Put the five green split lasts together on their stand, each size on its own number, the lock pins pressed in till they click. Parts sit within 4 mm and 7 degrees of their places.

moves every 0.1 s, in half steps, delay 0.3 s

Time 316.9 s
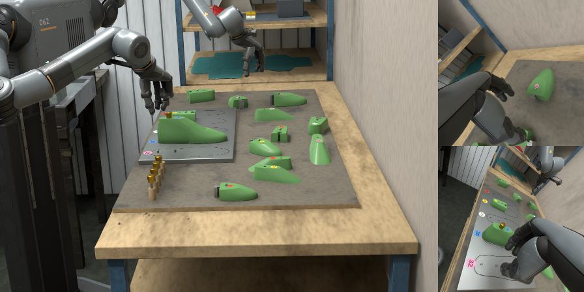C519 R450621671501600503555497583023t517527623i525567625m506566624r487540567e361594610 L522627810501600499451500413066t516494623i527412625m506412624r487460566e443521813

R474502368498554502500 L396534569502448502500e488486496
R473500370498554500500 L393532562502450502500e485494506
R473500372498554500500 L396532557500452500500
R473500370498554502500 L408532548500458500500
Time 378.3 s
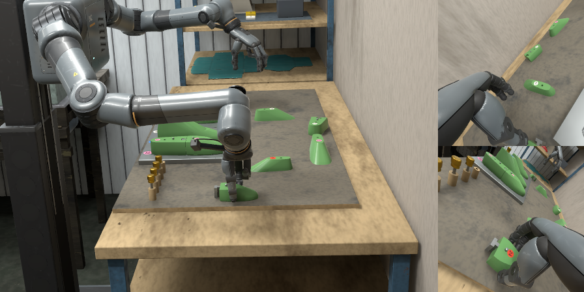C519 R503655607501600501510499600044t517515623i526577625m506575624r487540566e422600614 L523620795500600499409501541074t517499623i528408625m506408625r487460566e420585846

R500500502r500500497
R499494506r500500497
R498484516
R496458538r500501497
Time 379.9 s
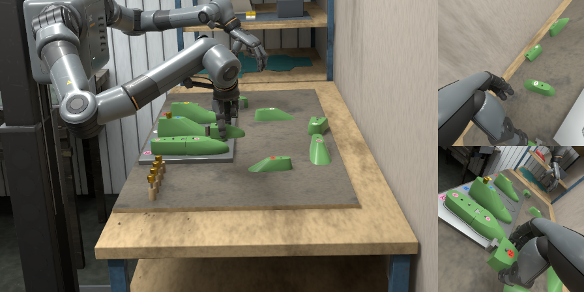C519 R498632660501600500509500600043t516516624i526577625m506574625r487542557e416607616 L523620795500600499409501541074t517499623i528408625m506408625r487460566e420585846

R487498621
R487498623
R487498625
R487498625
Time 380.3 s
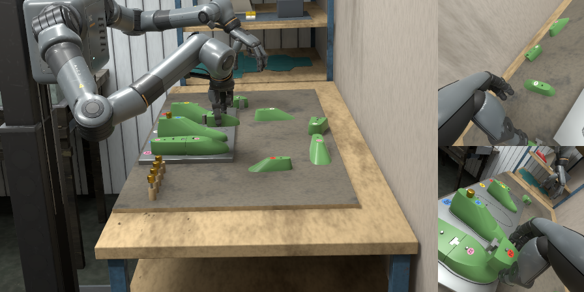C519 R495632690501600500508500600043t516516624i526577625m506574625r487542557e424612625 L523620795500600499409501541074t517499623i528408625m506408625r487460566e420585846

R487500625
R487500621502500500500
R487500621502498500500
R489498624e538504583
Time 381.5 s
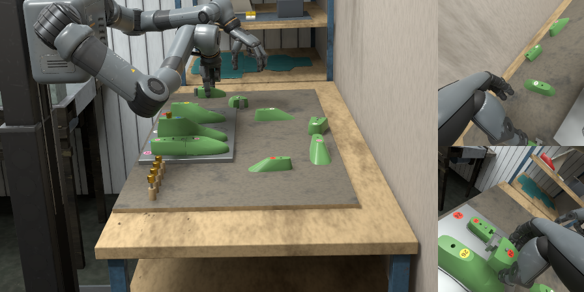C519 R487634770500600500507500600043t516516624i526577625m506574625r487542557e453605668 L523620795501600499409501541074t517499623i528408625m506408625r487460566e420585846

R500520514
R502510502
hold
R500500500 L500500502
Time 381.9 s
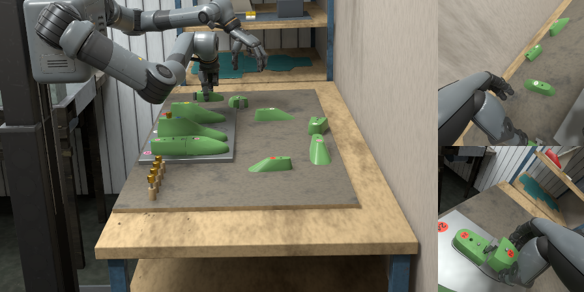C519 R486641782500600500507500600043t516516624i526577625m506574625r487542557e453604676 L523620795500600499409501541074t517499623i528408625m506408625r487460566e420585846

hold
R500500500
R500502498500500498500
R502506498
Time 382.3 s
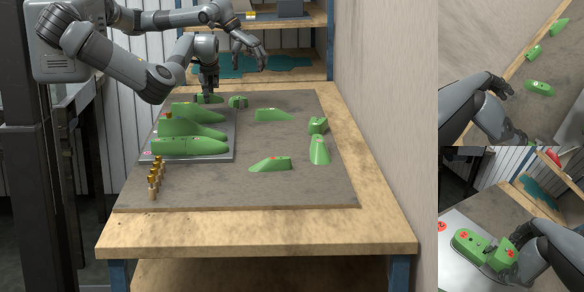C519 R486642783500600501507499600043t516516624i526577625m506574625r487542557e453604676 L523620795500600499409501541074t517499623i528408625m506408625r487460566e420585846

R502508498
R500510500
R500508500498498498500
R500506500
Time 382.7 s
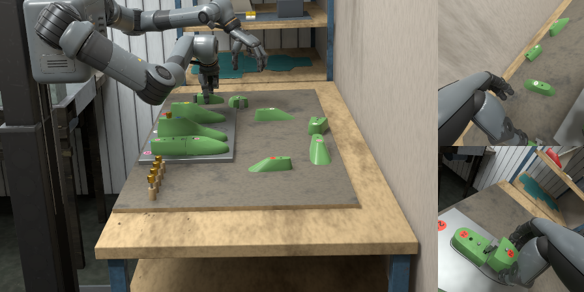C519 R486643783501600501507499600043t516516624i526577625m506574625r487542557e453605676 L523620795500600499409501541074t517499623i528408625m506408625r487460566e420585846

R500504500500500500500t504520497r500501499
hold
R498502500
R498504500
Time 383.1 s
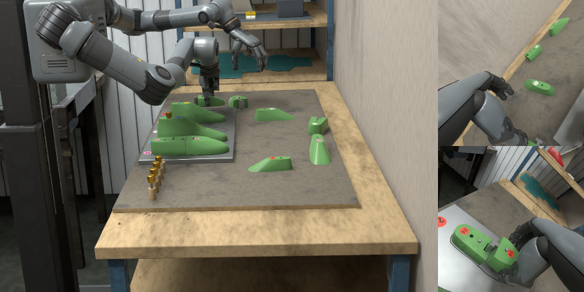C519 R487645783502600500506500600043t516516624i526577625m506574625r487542557e452605676 L523620795500600499409501541074t517499623i528408625m506408625r487460566e420585846

R498506500
R500512500
R500524500
R498532500
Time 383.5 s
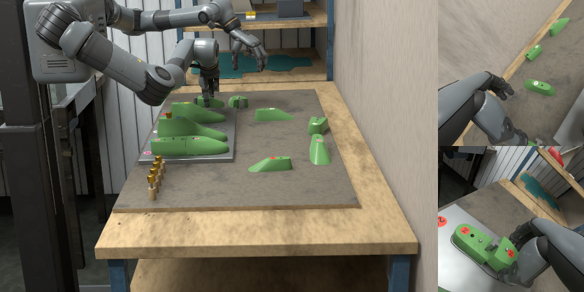C519 R487646782502600500507500600043t517516624i526577625m506574625r486543556e452605676 L523620795500600499409501541074t517499623i528408625m506408625r487460566e420585846

R498524500t501520496
R500516500
hold
R500502500
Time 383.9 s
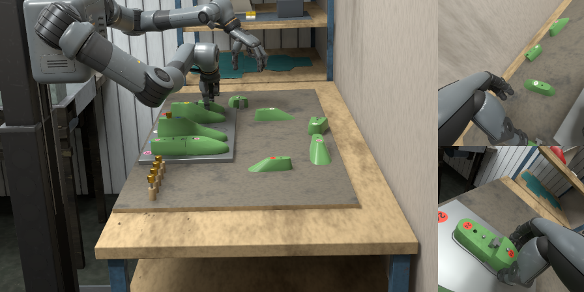C519 R487650783501600500507500600043t517516624i526577625m506573624r486543556e451606677 L523620795500600499409501541074t517499623i528408625m506408625r487460566e420585846

hold
hold
Rt501510499i500495500m500496499
Rt500501500i500500501m500499500
R500500498t500499500i500501500m500501500
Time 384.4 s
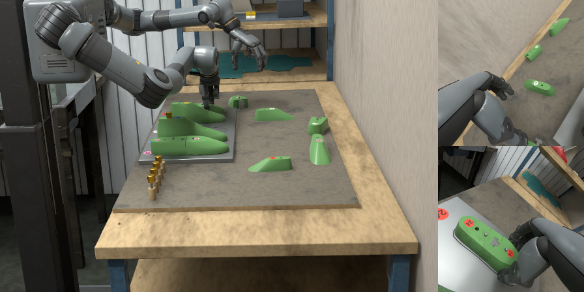C519 R486652783502600501507499600044t517514624i526577625m506573624r486543556e451607677 L523620795501600499409501541074t517499623i528408625m506408625r487460566e420585846

R500498498t500499500i500502499m500502500
R500492498t500498500i500502499m500502500
R500482498t500499500i500501500m500501500
R507460491500502500500t500495500i501505500m500508500r500499502
R516440478500504500500t500494500i501507500m500510500r500498506
R533442455500506502500t500495500i500505500r500497507
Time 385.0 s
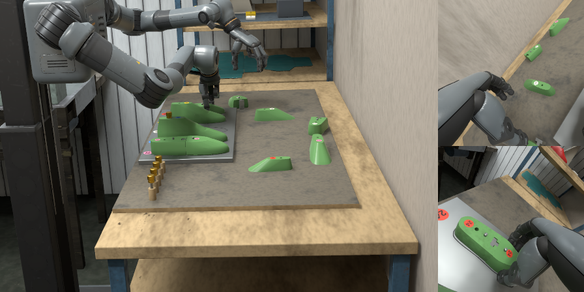C519 R486651782502600500507500600048t517513624i527579624m506576624r486543556e451607677 L523620795500600499409501541074t517499623i528408625m506408625r487460566e420585846

R551456433499510504500t500498500r500498506
R566476411499516504500r500500505 L501500496
R574490400499520504500
R579500397501524506500
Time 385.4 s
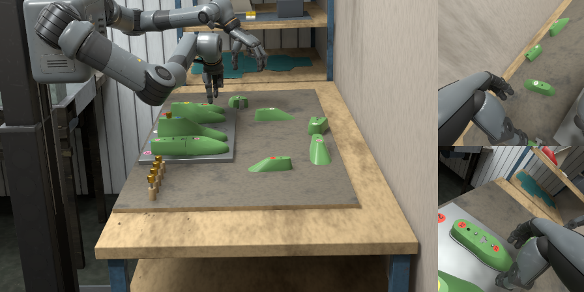C519 R493639773501600500512500599062t517507624i527586625m506585624r487540563e454604670 L523620795501600499409501541074t517499623i528408625m506408625r487460566e420585846

R579500397501528506500r500500501
R579500397501532506500 L500500502
R579500397503534507500
R579502395503536509500
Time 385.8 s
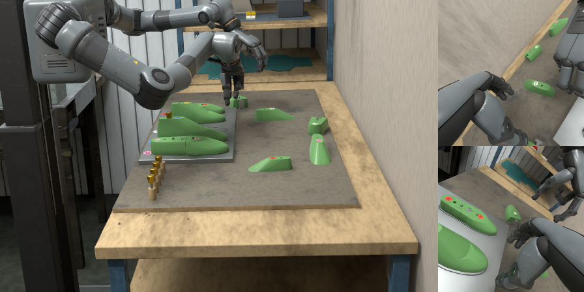C519 R507638754497600501526500596062t517507624i527586625m506585624r487541566e453603660 L523620795500600499409501541074t517499623i528408625m506408625r487460566e420585846

R579502395505540509500
R579500395505544509500
R577500395505546509500
R577500395507550507500
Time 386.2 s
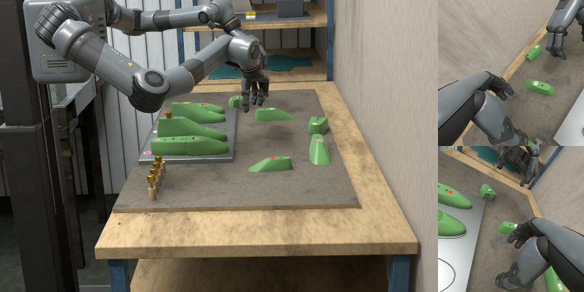C519 R526637729492599506554500584062t517507624i527586625m506585624r487540567e451602648 L523620795501600499409501541074t517499623i528408625m506408625r487460566e420585846

R577502395509554507500
R577502393511558506500
R577500395512560504500
R574504398512560504500e503490492
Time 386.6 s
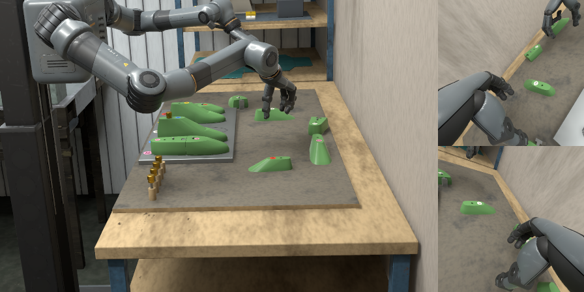C519 R543638707489598515581500559062t517507624i527586625m506585624r487540567e450601644 L523620795501600499409501541074t517499623i528408625m506408625r487460566e420585846

R572506404512560504500e507488497
R559518418512552502500
R544530438508542499500
R526528464504526499500
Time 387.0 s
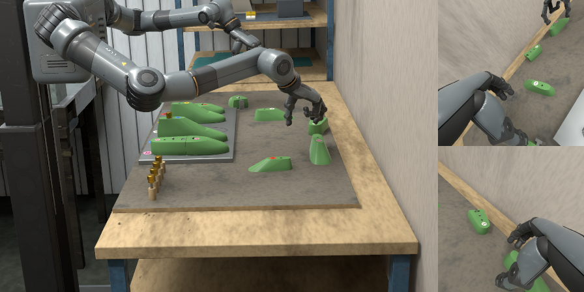C519 R557638687494596527597500524062t517507624i527586625m506585624r487540567e450599642 L523620795501600499409501541074t517499623i528408625m506408625r487460566e420585846

R512518486502512498500
R505506497500504498500
hold
R498500502
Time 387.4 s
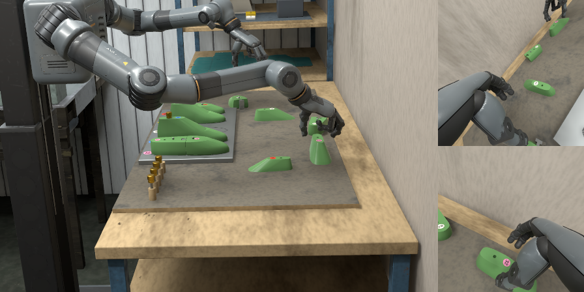C519 R565643675501594533600500498062t517507624i527586625m506586624r487540567e451599644 L523620795500600499409501541074t517499623i528408625m506408625r487460566e420585846

hold
R500502500
R500510500
R498520502
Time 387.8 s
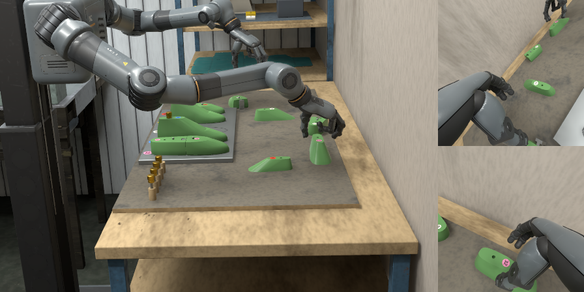C519 R565644675502594533600499497062t517507624i527586625m506586624r487540567e451599644 L523620795501600499409501541074t517499623i528408625m506408625r487460566e420585846

R498530502
R498536500t500502500i500497500m500497500
R498536500t500504500i500495500m500495500
R500530500t500504500i500495500
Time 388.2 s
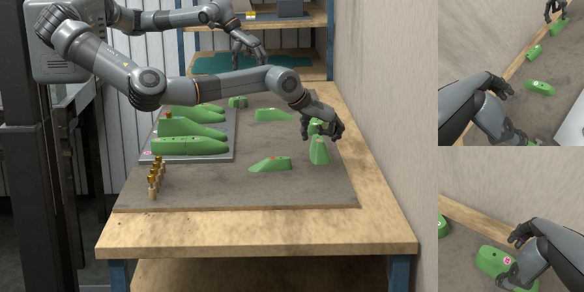C519 R565647675502594533600499497062t517507624i527586625m506586624r487540567e451600644 L523620795501600499409501541074t517499623i528408625m506408625r487460566e420585846

R500520500t500504500i500495500m500495500
R500512500t500504500i500495500m500495500
Rt500504500i500495500
R500502500t500504500i500495500m500496500
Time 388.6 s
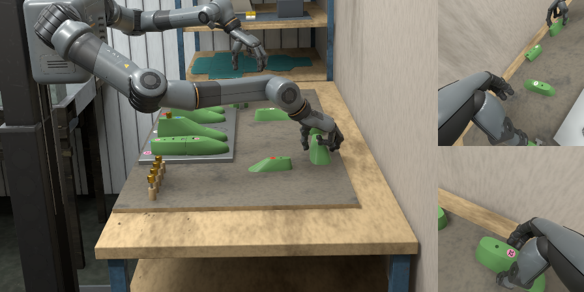C519 R565654675502594533600499497054t517511624i527581625m506581624r487540567e451602647 L523620795500600499409501541074t517499623i528408625m506408625r487460566e420585846

Rt500504500i500495500m500496500
Rt500499500i500495500m500501500
Ri500495500m500501500
Rt500505500i500499500m500498500
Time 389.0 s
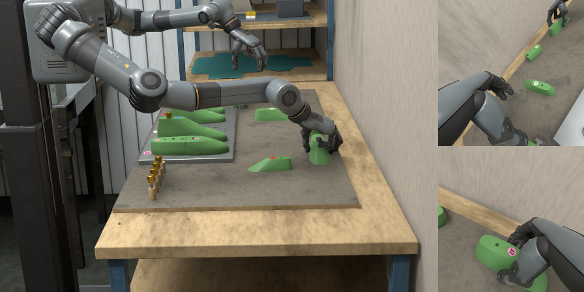C519 R565655675502594533600499497044t517515624i526574625m506576624r487540567e451602647 L523620795501600499409501541074t517499623i528408625m506408625r487460566e420585846

Rt501514498i500497499m500494499r500500498
Rt501521496i500494498m500491498r500500497
Ri499492498
R500500500t501519496i499490498m500490497r500500497
R498500500r500500497
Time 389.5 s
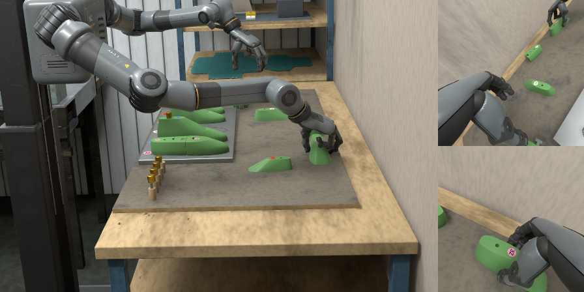C519 R565655675502594533600499497042t517515624i526573625m506575624r487540566e451602647 L523620795500600499409501541074t517499623i528408625m506408625r487460566e420585846

R492492501500496500500t502519497r500500497
R484480502500492500500m500490498r500500497
R461452504500482500500 L498498500
R435426504500470500500r500501497
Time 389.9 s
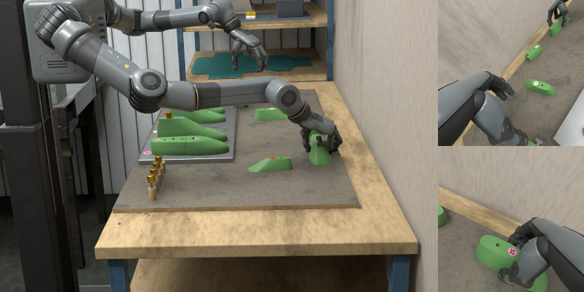C519 R565655676502594533600499497040t516517623i526572624m506575624r487541562e451602647 L523620795500600499409501541074t517499623i528408625m506408625r487460566e420585846

R404416505502458500500
R382420506502448500500
R373444507500444502500r500501499
R371468510500442502500e445492439
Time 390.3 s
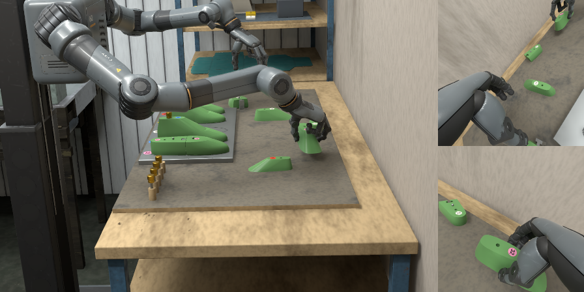C519 R555644677497594533599499514040t516517624i526572624m506575625r487541558e446603639 L523620795500600499409501541074t517499623i528408625m506408625r487460566e420585846

R370488514502440502500
R373494513502440502500
R371498512502440502500
R369498512502440502500
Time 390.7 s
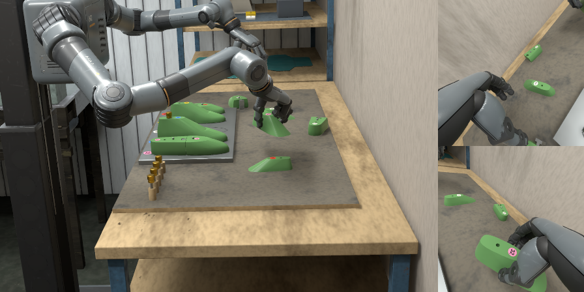C519 R527634678484595528586499551040t516517624i526572624m506575625r487542557e433603623 L523620795500600499409501541074t517499623i528408625m506408625r487460566e420585846

R369498512502442502500
R369498512500442502500
R373498513500442502500
R379500512500444502500
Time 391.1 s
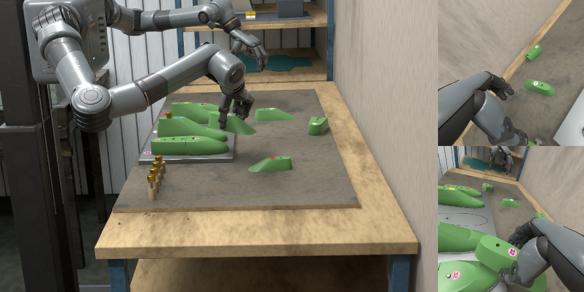C519 R496634681473595518552499585040t516517624i526572624m506575625r487542557e419603614 L523620795500600499409501541074t517499623i528408625m506408625r487460566e420585846

R397506510502454502500
R422512508502466502500
R451514505502478502500
R477510503500488502500
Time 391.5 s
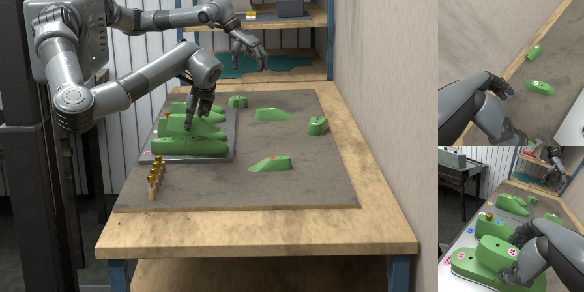C519 R473634683468595506519500598040t517516624i526572624m506575625r487542557e412602611 L523620795500600499409501541074t517499623i528408625m506408625r487460566e420585846

R494504501
hold
R500500500
hold
